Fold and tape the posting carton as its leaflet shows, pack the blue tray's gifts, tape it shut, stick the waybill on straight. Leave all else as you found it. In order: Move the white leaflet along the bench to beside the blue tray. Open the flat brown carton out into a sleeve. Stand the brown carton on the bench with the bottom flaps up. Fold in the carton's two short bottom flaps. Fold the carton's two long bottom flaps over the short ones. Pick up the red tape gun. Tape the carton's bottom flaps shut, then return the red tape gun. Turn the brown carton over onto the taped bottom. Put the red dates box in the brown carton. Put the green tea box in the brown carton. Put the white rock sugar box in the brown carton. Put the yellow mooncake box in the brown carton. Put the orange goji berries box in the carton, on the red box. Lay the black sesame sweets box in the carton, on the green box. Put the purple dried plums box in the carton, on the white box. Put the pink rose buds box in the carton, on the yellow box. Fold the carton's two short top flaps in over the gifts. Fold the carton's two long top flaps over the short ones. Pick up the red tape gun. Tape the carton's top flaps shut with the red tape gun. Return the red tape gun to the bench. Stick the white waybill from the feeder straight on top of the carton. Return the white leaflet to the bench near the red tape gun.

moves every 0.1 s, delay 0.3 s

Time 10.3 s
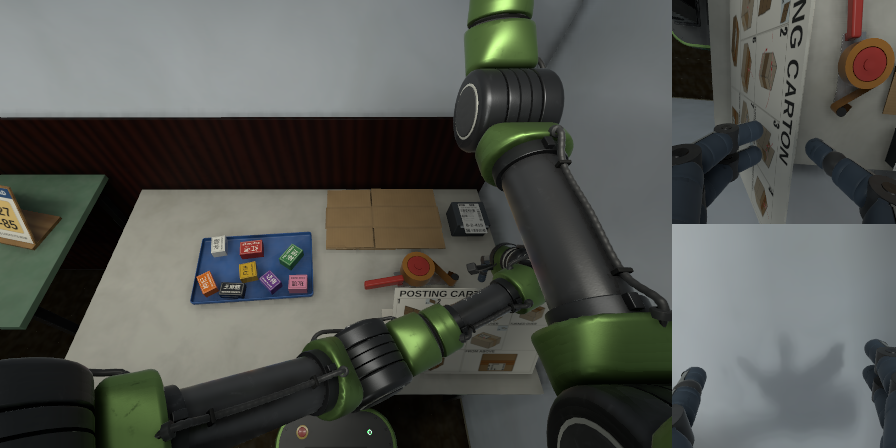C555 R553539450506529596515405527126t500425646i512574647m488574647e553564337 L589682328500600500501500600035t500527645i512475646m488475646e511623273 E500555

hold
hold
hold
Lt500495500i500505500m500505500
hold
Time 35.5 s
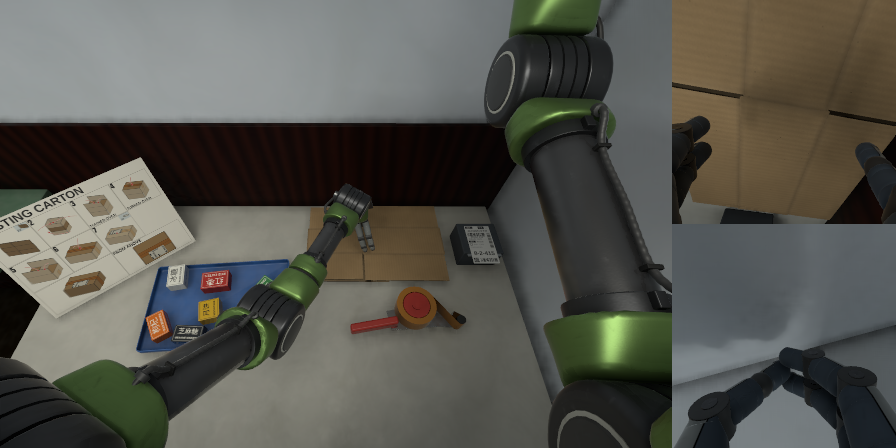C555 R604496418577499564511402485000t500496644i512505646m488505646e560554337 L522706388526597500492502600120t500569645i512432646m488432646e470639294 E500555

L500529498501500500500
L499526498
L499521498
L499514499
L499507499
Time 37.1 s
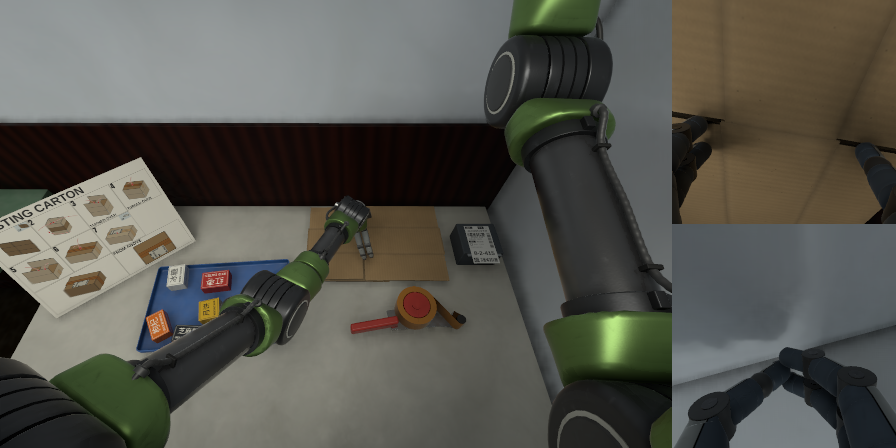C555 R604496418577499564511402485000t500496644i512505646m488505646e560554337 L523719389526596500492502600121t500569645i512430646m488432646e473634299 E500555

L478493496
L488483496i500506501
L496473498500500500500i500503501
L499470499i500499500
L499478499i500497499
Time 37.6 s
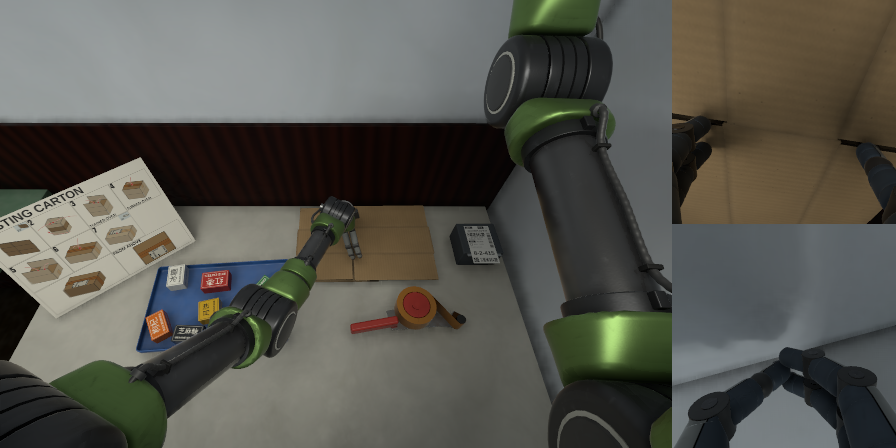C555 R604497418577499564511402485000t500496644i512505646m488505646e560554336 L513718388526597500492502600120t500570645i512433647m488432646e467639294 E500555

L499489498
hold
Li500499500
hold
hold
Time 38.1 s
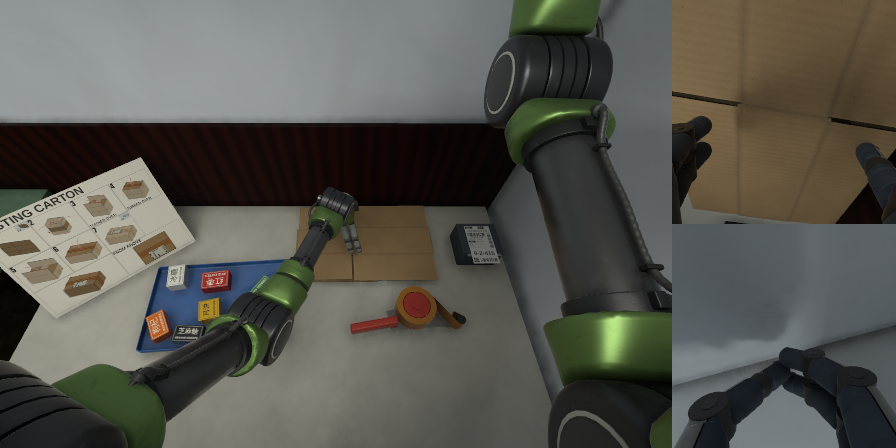C555 R604496418577499564511402485000t500496644i512505646m488505646e560554337 L513709388526597500492502600120t500569645i512433647m488432646e465642292 E500555

hold
L500499499
hold
L500499500
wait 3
R496514497504500503500 L496497502498499501500t500495500i500504500m500505500
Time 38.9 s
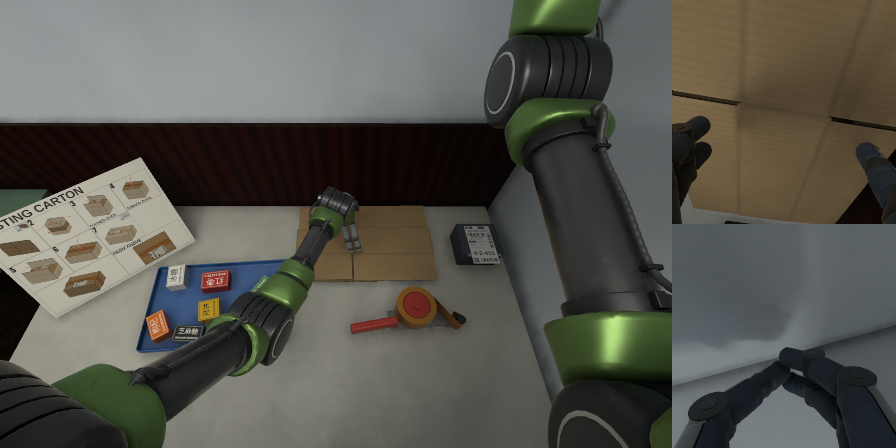C555 R604497418577499564511402485000t500496644i512505646m488505646e560554336 L513709388526597500492502600121t500569645i512432647m488432646e466641292 E500555

R492531496507501506500 L492494505497499503500i500505500m500506500
R490552494511502510500t500501500 L488492508494498503500t500495500i500505500m500506500
R489563493513502513500 L486491508493498503500t500495500i500505500m500506500
R490570492513503515500 L484492506492497502500t500495500i500505500m500506500
R491572490512503516500 L484492503492496501500t500495500i500505500m500506500
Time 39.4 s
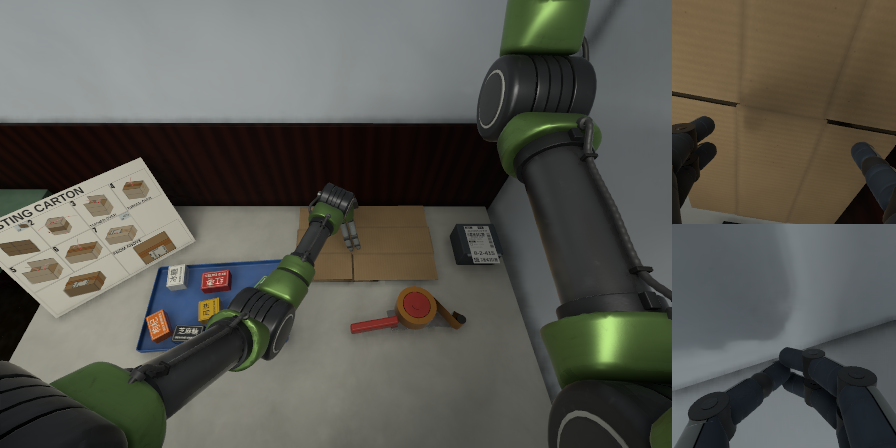C555 R602506417577499563518404478000t500496644i512505646m488505646e560565337 L511707390524597496491506599110t500564645i512437647m488438646e466639295 E500555

R492572489511503517500 L484492500492495499500t500495500i500505500m500506500
R493572489510504518500 L486492499492495498500t500495500i500505500m500506500
R495572490509504518500 L485494498492494497500t500495500i500505500m500506500
R495572491508505519500 L486495497493494497500t500495500i500505500m500506500
R496572492507505519500 L486495497493494496500t500495500i500505500m500506500
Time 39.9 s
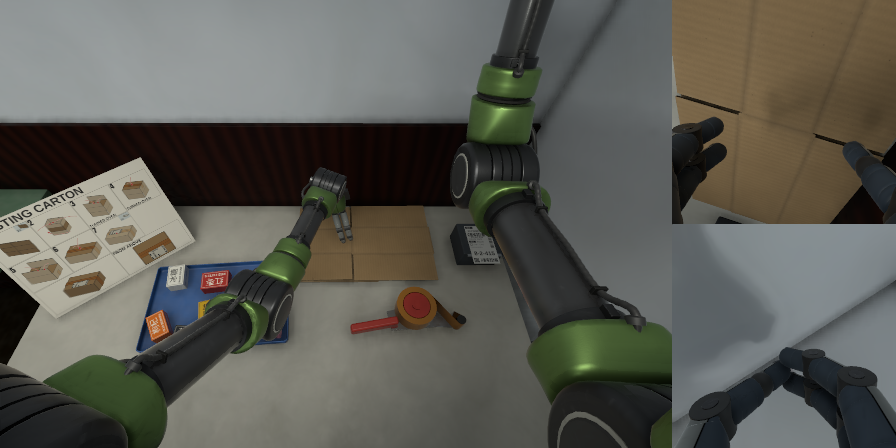C555 R598539413579508560539417460000t500497644i512505646m488505646e559595331 L504704391524596486485518597094t500557645i512444647m488447646e465635301 E500555

R496571492505505520500 L486495496494494495500t500495500i500505500m500506500
R497571492504505521500 L485495496494493495500t500495500i500505500m500506500
R497571492504505521500 L484495495495493495500t500495500i500505500m500506500
R496572492503505521500 L484495496496493495500t500495500i500505500m500506500
R496572492503505522500 L484496496497494495500t500495500i500505500m500505500
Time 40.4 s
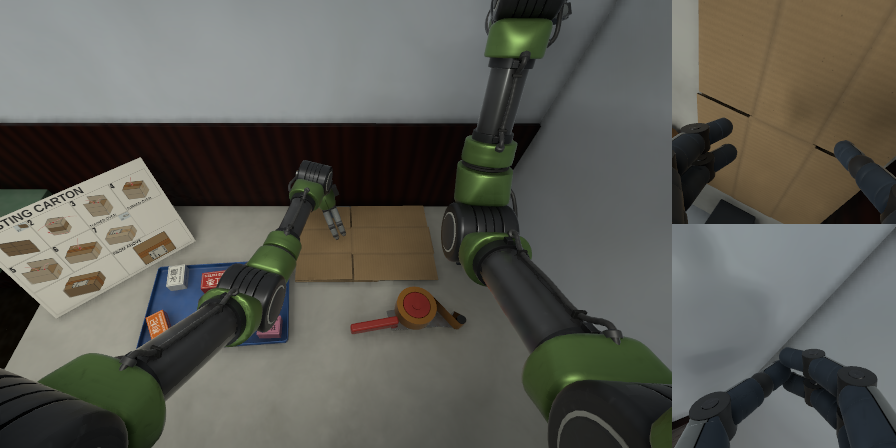C555 R597569411579524556556434449000t500497644i512505646m488505646e559613323 L499702390531593479478528593081t500550645i512451647m488454646e462634303 E500555

R495571491502506522500 L483497496497494495500t500495500i500505500m500505500
R495571491501506522500 L482497497497494495500t500495500i500505500m500505500
R495571490501507523500 L481496497498494495500t500495500i500505500m500505500
R494571490500507523500 L480496498499494495500t500495500i500505500m500505500
R494571490500507524500 L479497498500495495500t500495500i500505500m500505500
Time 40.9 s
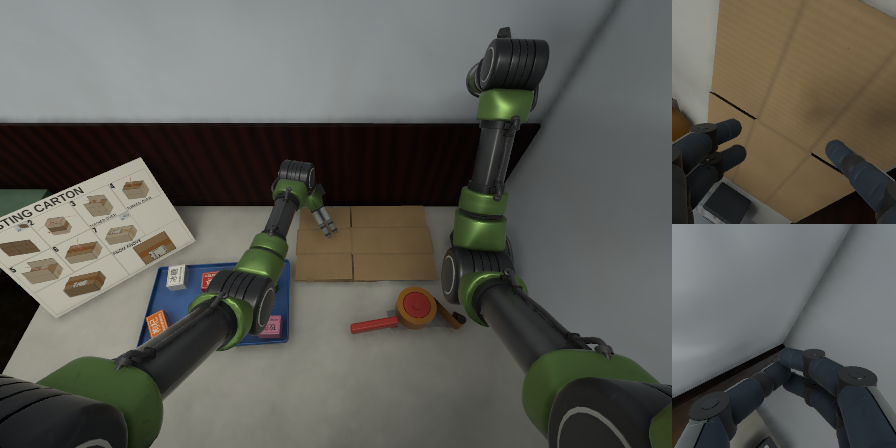C555 R595602407572547551569458441000t500497644i512505646m488505646e561629310 L492701389540589477471536589066t500543645i512458647m488462646e457636302 E500555

R493571489500507524500 L478498499501495495500t500495500i500505500m500505500
R492571489500507525500 L478499500501495496500t500495500i500505500m500505500
R492571488500508525500 L477500500502495496500t500495500i500505500m500505500
R492571488500509525500 L476502500502495496500t500495500i500505500m500505500
R491571488501510526500 L476503501503496496500t500495500i500505500m500504500
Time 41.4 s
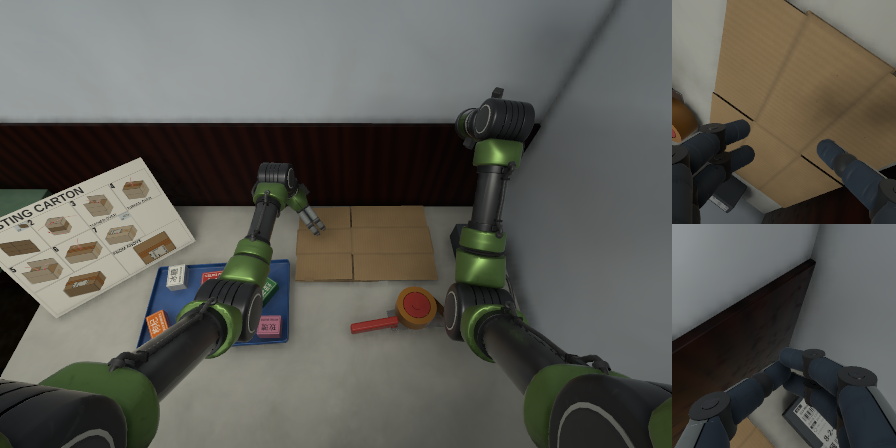C555 R592635403555571544573485433000t500497644i512505646m488505646e563640297 L483700389549585481466539586052t500535646i512465647m488469646e452639299 E500555

R491571487501510526500 L476505501503496495500t500495500i500505500m500504500
R491571487501511526500 L477508501503496495500t500495500i500505500m500504500
R492571487501513526500 L477511501503495495500t500495500i500505500m500504500
R493572486500514527500 L479513501504494494500t500495500i500505500m500504500
R495572485500516526500 L481517499504494493500t500495500i500505500m500504500
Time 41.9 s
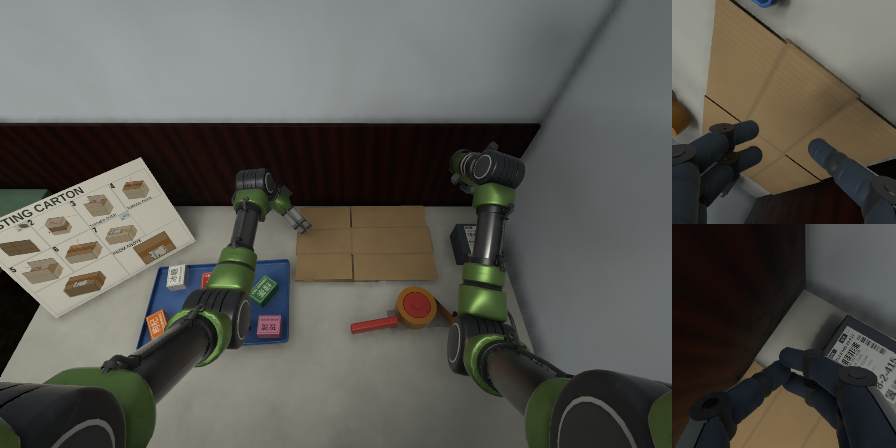C555 R588668398529588538562513423000t500497644i512505646m488505646e564648284 L473701390556582487463538585037t500528646i512472647m488476646e447642296 E500555

R497570485500517525500 L484519498503494492500t500495500i500505500m500504500
R499561485500517521500 L488518498502494492500t500495500i500505500m500504500
R500549487500515517500 L491514498502494494500t500495500i500505500m500504500
R500529491500509510500 L495509498502496496500t500495500i500505500m500504500
R500513495500504504500 Lt500495500i500505500m500504500
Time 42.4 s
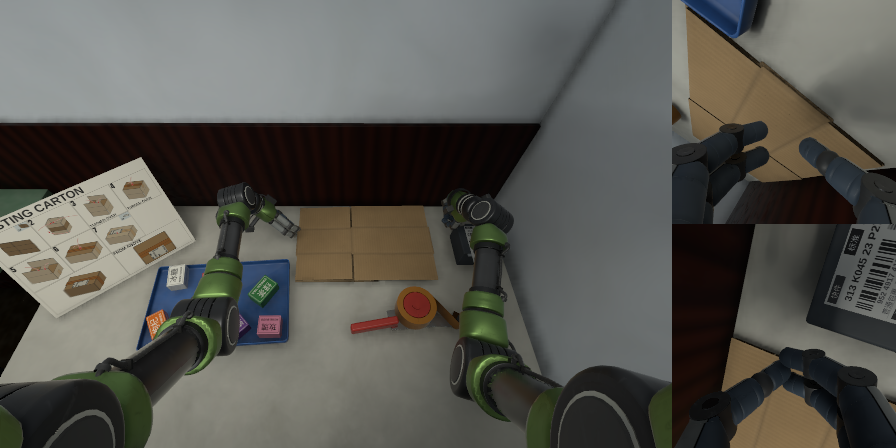C555 R585703392499594534529533410000t500497644i512505646m488505646e565652274 L464709391566575497459539583022t500520646i512480647m488482646e441644293 E500555

Lt500495500i500505500m500504500
Lt500495500i500505500m500504500
Lt500495500i500505500m500504500
Lt500495500i500505500m500504500
Lt500495500i500505500m500504500
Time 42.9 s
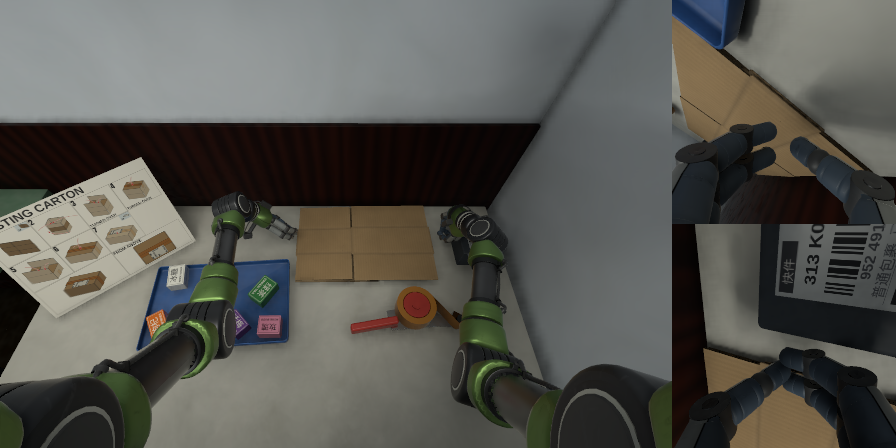C555 R585711390493594534519535408000t500497644i512505646m488505646e565652273 L463712391568573501458539582008t500512646i512487647m488488646e440644291 E500555

R500499500 Lt500496500i500505500m500504500
R500499501 Li500505500m500505500
Lt500497499i500502499m500501500
Lt500491496i500507497m500506498
Lt500485492i500511494m500511495
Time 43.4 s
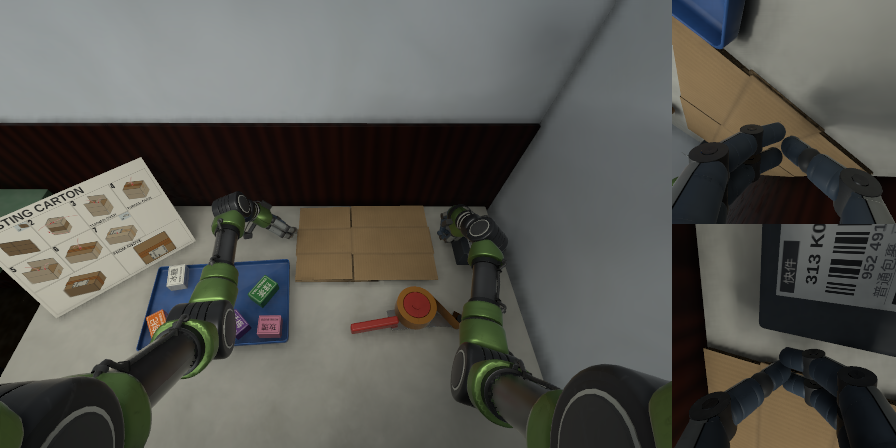C555 R585711390493594534519535408000t500497644i512505646m488505646e565652273 L463712391568573501458539582000t500506646i512493647m488493646e440644291 E500555

Lt500481489i500515492m500515492
Lt500489494i500509496m500509496
R500499499 Lt500496499i500504499m500503499
R500502499 L500502499t500502500i500500501m500499500
R500510499499500500500 L501508499t500501500m500499500
R500517500498500500500 L501513499t500501500
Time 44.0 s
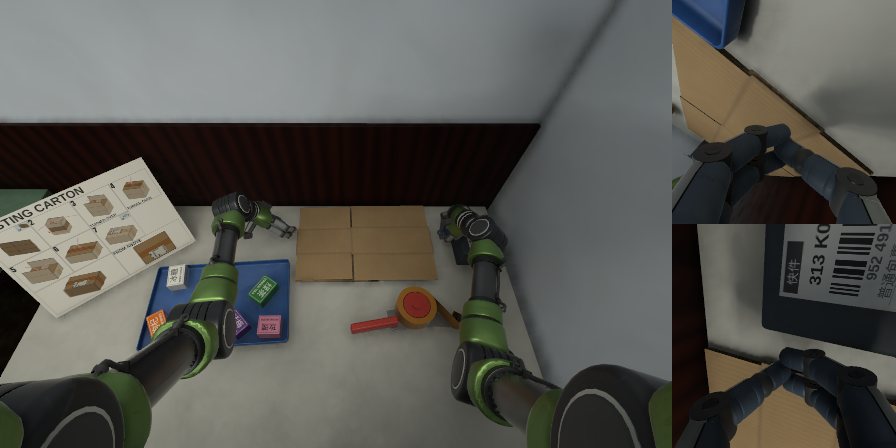C555 R585711390493594534519535408000t500497644i512505646m488505646e565652273 L463712391568573501458539582000t500501644i512496646m488496646e440645291 E500555

R499522500497500500500 L502516498i500501499
R499519500 L501514498t500499500
R500512499 L501509499
R500504498499500500500 L500503499m500501500
hold
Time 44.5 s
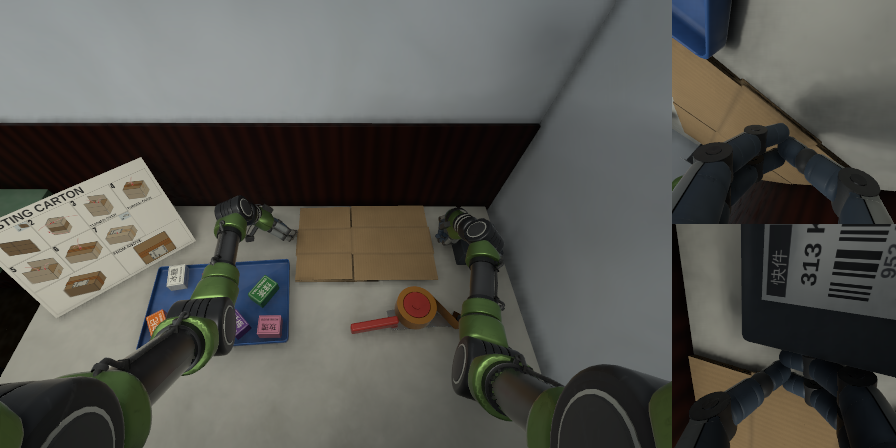C555 R585718391493595532519532407000t500497644i512505646m488505646e566651276 L464717390568573501458539582000t500504644i512495646m488495646e440644293 E500555

hold
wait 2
R499501499
R499503499
R500504499
R500504499
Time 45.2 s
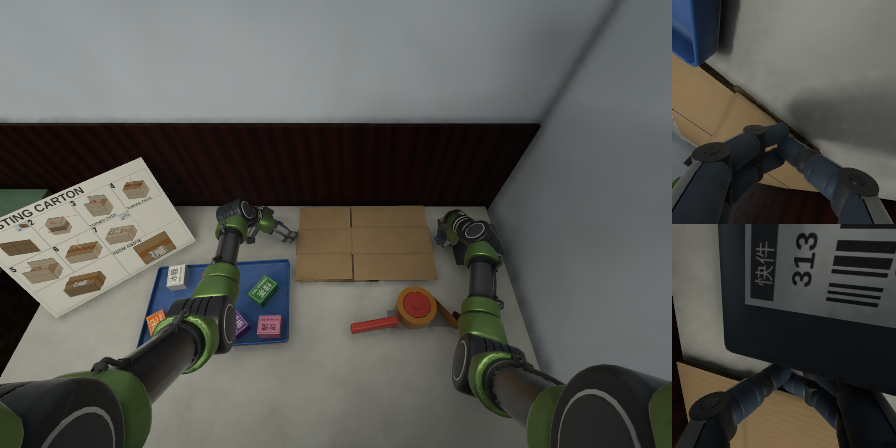C555 R585719390493595531519531407000t500497644i512505646m488505646e566651277 L464718390568573501458539582000t500503644i512495646m488495646e440643293 E500555

R500504499
R500504499
R500503499
R500499499
Ri500499500m500499500
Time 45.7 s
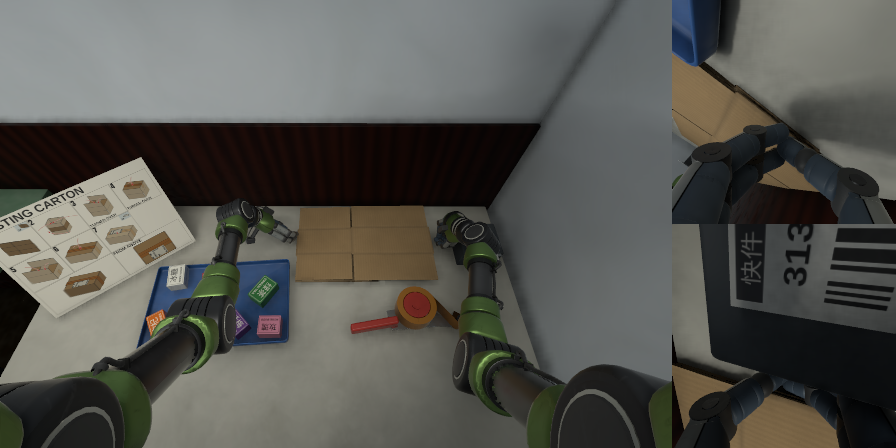C555 R585721390493595531519531407000t500497644i512505646m488505646e566651277 L464718390568573501458539582000t500503644i512495646m488495646e440643293 E500555

hold
hold
hold
hold
R498499499 L501505499
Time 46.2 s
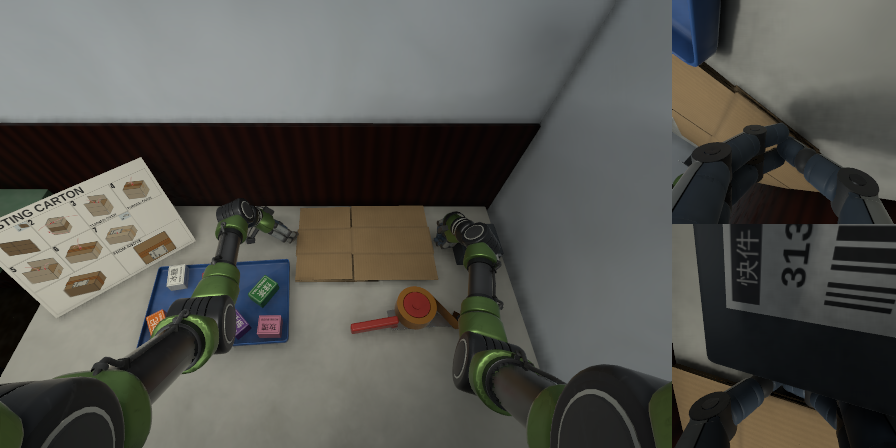C555 R585722390493595531519531407000t500497645i512505646m488505646e566651277 L464718390568573501458539582000t500503644i512495646m488495646e440643293 E500555

R496499499501499500500 L502510499
R493499498 L504511499
R491498498 L504507499
R489497498 L504504498i500502499
R490495499 L504504497t500499500i500503500
R492492500 L504504498
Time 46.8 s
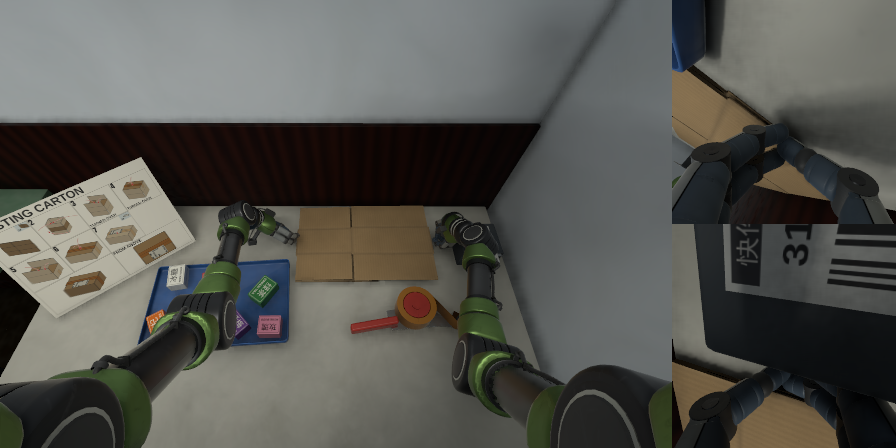C555 R583722390493595531520532407000t500497645i512505646m488505646e566651277 L465721391568573501458539582000t500503644i512495646m488495646e440642295 E500555

R493488500 Lt500496498i500505499m500504498
R492485500 Lt500488493i500511495m500510495
R492485500 Lt500481489i500517492m500516492
R491485500
R490485499500499502500 Lt500484491m500514493
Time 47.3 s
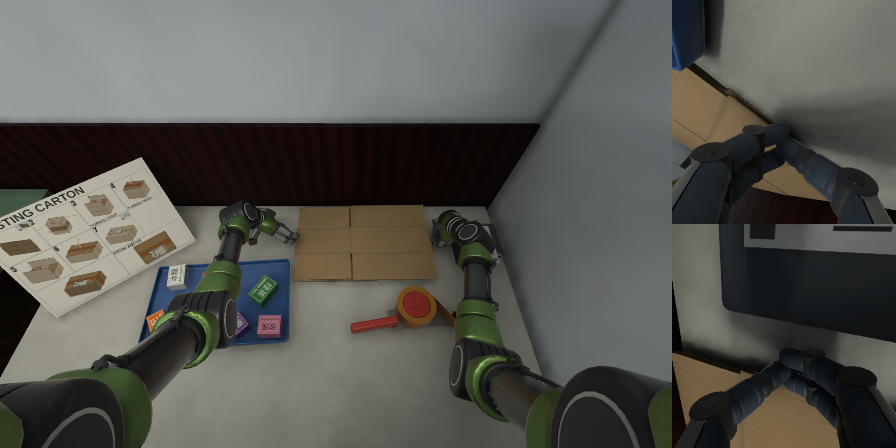C555 R580718390494595532520532407000t500497645i512505646m488507647e564652275 L465721391568573501457539582000t500502643i512495646m488496646e440642296 E500555

R490486499500498502500
R490486499501497502500
R489486499501497502500
R488485499502496503500
R485481500503493504500
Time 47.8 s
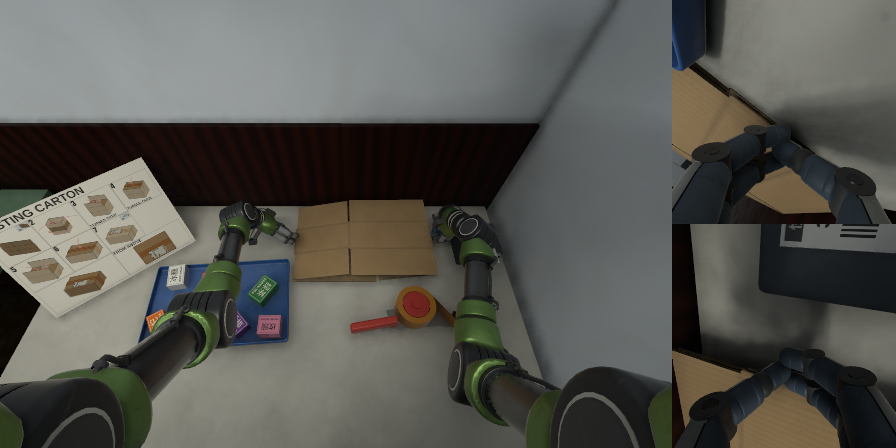C555 R579711391493594532522533408000t500497645i512505646m488507647e563653274 L465721391568573501457539582000t500499642i512496645m488497645e440642296 E500555

R484480499505490504500
R486485499
hold
R492501499500498502500
hold
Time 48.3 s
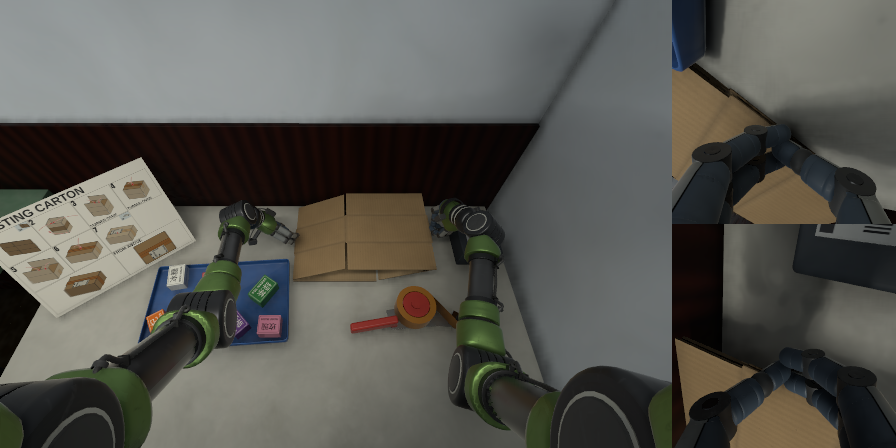C555 R576703391487592536529538412000t500497645i512505646m488506646e563653273 L465721391568573501457538582000t500499642i512497645m488497645e440642296 E500555

hold
hold
R486492499502496502500
R479481499505492503500 L505504498
R472475499506489504500
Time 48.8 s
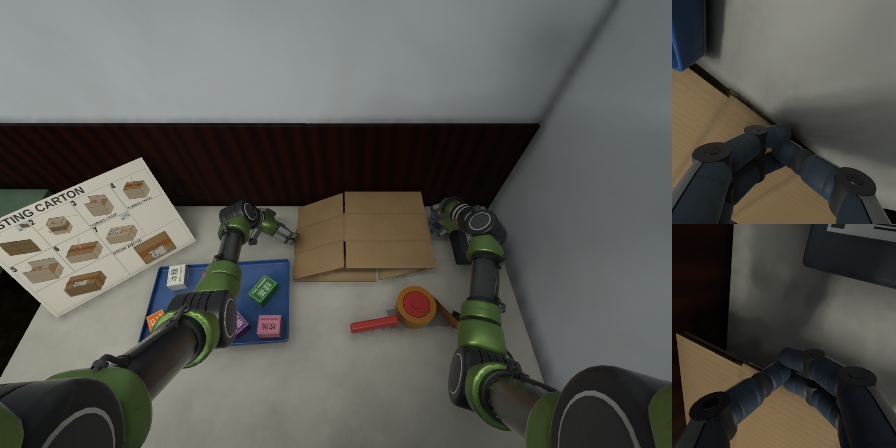C555 R575702391485592537531540413000t500497645i512505646m488506646e563653273 L464721391568573501457538582000t500499642i512497645m488497645e440642296 E500555

R469475499504489503500 L506503498
R466477499502490502500 L508503498
R464479500500490502500 L510503499
R463482500500489501500 L512504499
R462485500499488501500 L515505499
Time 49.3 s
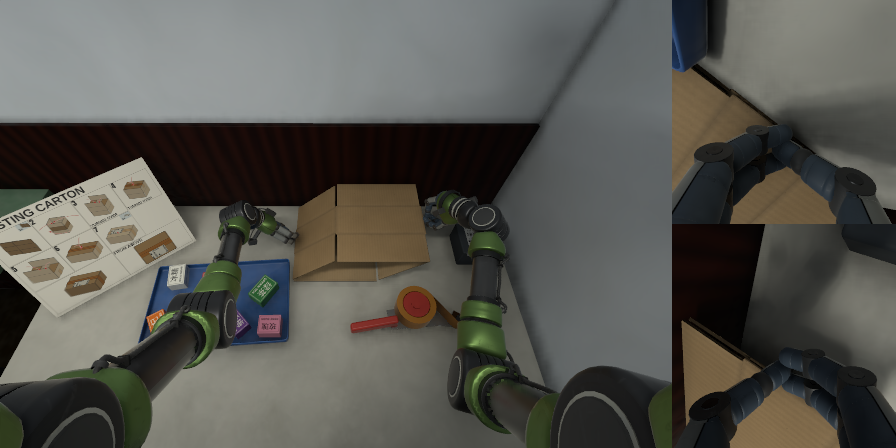C555 R568691391478589540539546421000t500496645i512505646m488504645e563653272 L465721392568573501457538582000t500499642i512498645m488498644e440642296 E500555

R462490500499488501500 L516505498m500510496
R464487501500488501500t500504498i500497499m500496499 L513503497
R463491500500488500500t500511494i500491496m500491496 L511503496
R462495500501488500500t500518489i500485492m500485492 L508503496
R462501499500488500500t500518489i500485492m500485492 L506503496
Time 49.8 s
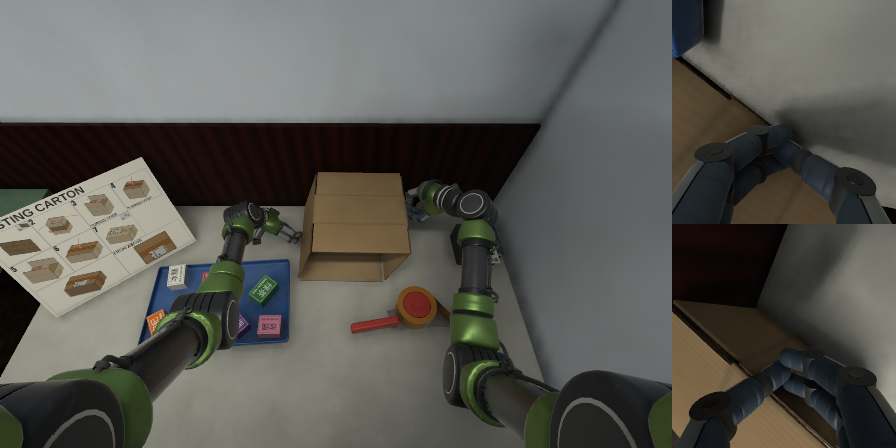C555 R550683391470589535553546429000t500497644i512505646m488505646e561653274 L469721391568573501457539582000t500499642i512498645m488499644e442642295 E500555

R463506500500489501500t500516490i500486493 L505504497
R464510500500490500500t500511494i500490495m500489495 Lt500487493i500511495m500510495
R467512500500491500500t500509495i500491496m500491496 Lt500494497i500506498m500504498
R472515499500494500500t500510495m500490496 Lt500500499i500501500m500499500
R477516499t500511494i500490495m500489495 Lt500504501i500498501m500496501
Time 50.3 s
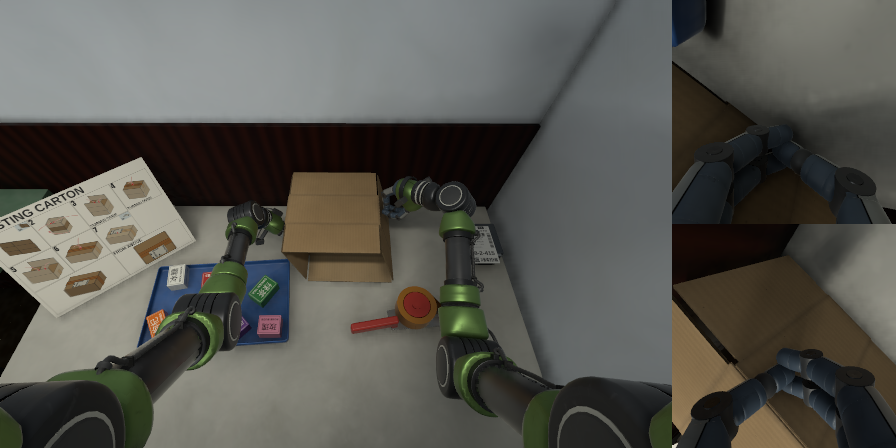C555 R534683391464589529565546440000t500500642i512503645m488504645e558651278 L470721391568573501458538582000t500499642i512498644m488498644e443642295 E500555

R486512499500499501500t500509495i500491496m500491496 Li500498501
Rt500503498i500497498m500496498 Lm500497501
Rt500497501i500501501m500501501 Li500498502
Lt500502501
Ri500501500m500501501 Lm500497501
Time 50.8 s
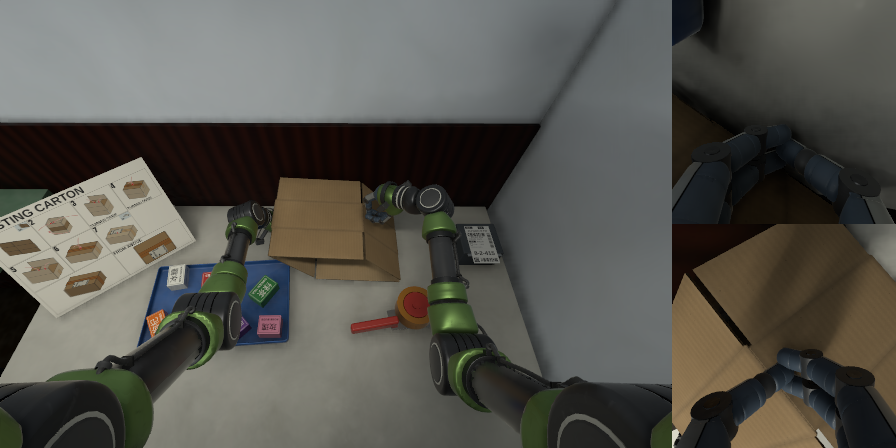C555 R525689391463589527568546443000t500499643i512503645m488504645e556651279 L470721391569573501458538582000t500503643i512497644m488497645e443642295 E500555

R501501499 Li500497502
R513494499500502500500 Lt500502500
R528485499500504500500 Lm500496501
R541480499500506500500 Li500497502
R545481499500508500500 Lt500503501
R546486499500509500500
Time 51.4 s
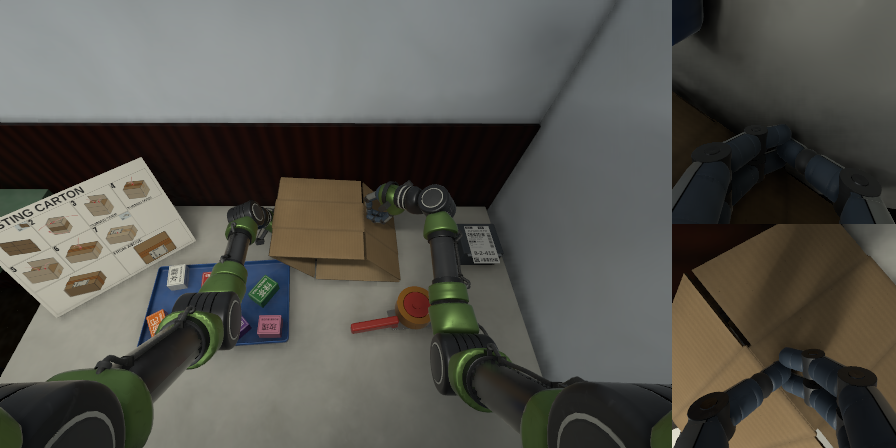C555 R529687391463589528567546442000t500497644i512505646m488505646e557651279 L471721391569573501458539582000t500503643i512497645m488496645e443642295 E500555

R547489500500510500500 Li500496502
R547494500500511500500 Lm500501500
R547498500500511500500 L501502497
R544504499500511499500 L499499496m500502500
R541507499500510499500 L496494496
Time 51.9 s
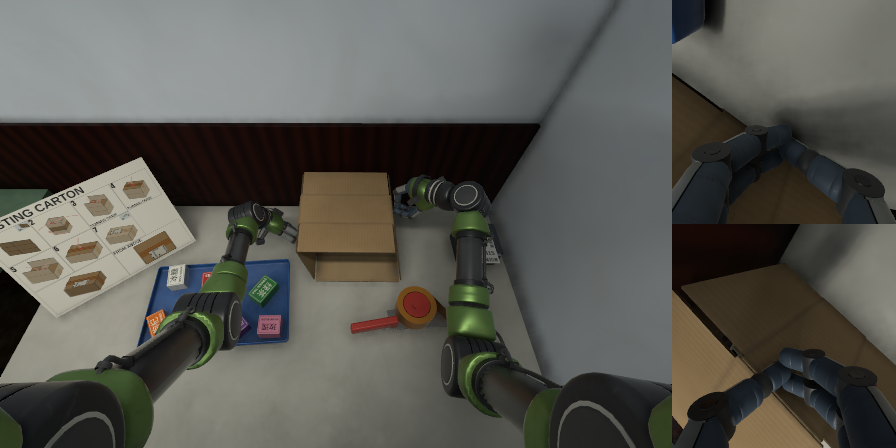C555 R547681391466588532559547434000t500497644i512505646m488505646e561651277 L471721391568573501458538582000t500505643i512497644m488493646e443642295 E500555

R537509499500509500500 L493488497
R532509499500508500500 L492482499t500496498i500502499m500504498
R527510499500507500500 L494480499t500488494i500510495m500510495
R523511499500506499500 L496479499t500481489i500516492m500515492
R520511500500505499500 L497481498t500486492i500512494m500512494
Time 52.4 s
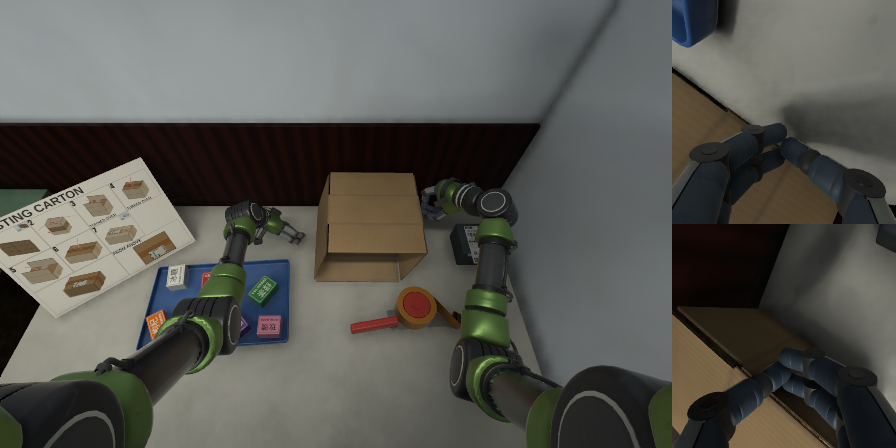C555 R566683391471588537548547426000t500497644i512505646m488505646e565652275 L469718390568573501458539582000t500506643i512494646m488494646e442643293 E500555

R518511499500504499500 L497483499t500493497i500506497m500506497
R517511499500504500500 L498488499t500500501i500501500m500501500
R516511499 Lt500504502i500498501m500498501
R511507499 Li500498501
R505503499
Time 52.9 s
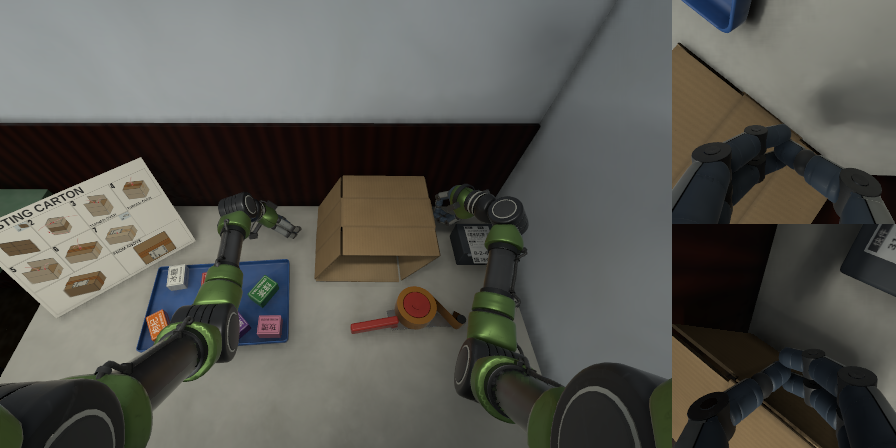C555 R576688391475589539542546422000t500497644i512505646m488505646e567652275 L467710390568573501457539582000t500501642i512496645m488497645e442645290 E500555

hold
hold
Li500501500
hold
hold
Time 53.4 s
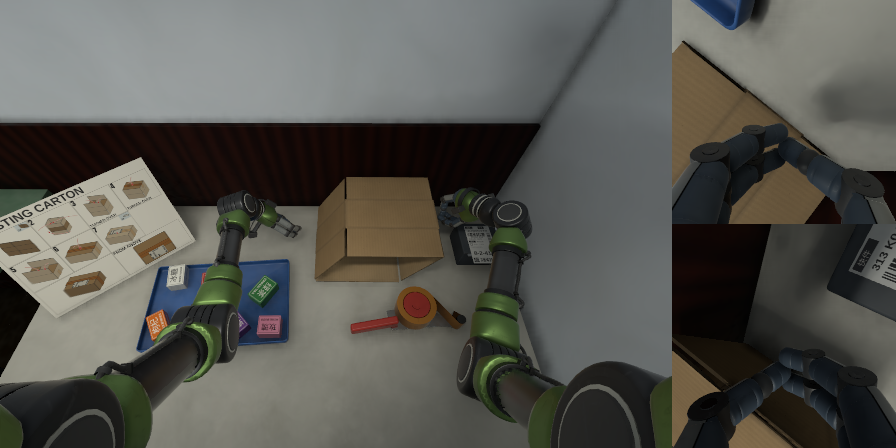C555 R580691391476589539541546421000t500497644i512505646m488505646e568651275 L467710390568573501458539582000t500504643i512494646m488495646e442645290 E500555

Lt500500501
Lm500501500
Ri500499500
Li500501500
Lt500499500
hold
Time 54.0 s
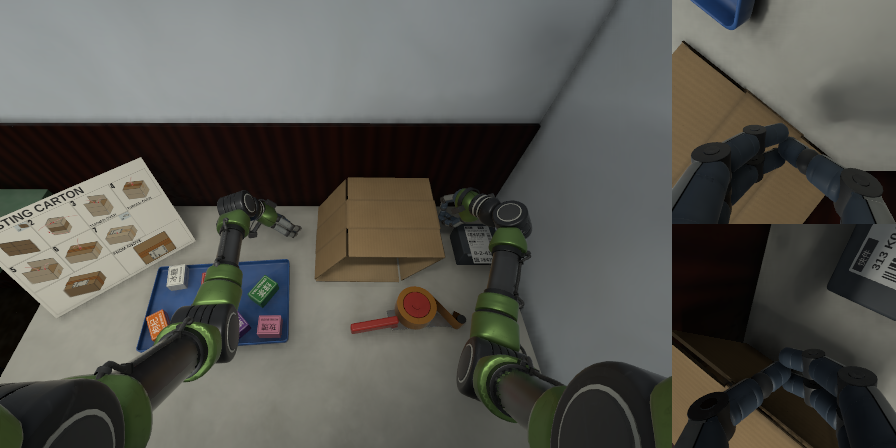C555 R580691391476589539541546421000t500497644i512504646m488505646e568651275 L467710390568573501458539582000t500504644i512495646m488495646e442645290 E500555

R503498499502499496500t500497501i500503501m500503501 Li500502499
R509496500505496490500t500484503i500514502m500514502
R516494501507493481500t500473502i500522501m500522501
R521493502509491473500t500472500i500524500m500523500
R524494502509491467500t500480499i500521499m500520499
R524495502509491465500
R524495501508492464500t500496500i500506500 Lt500499500
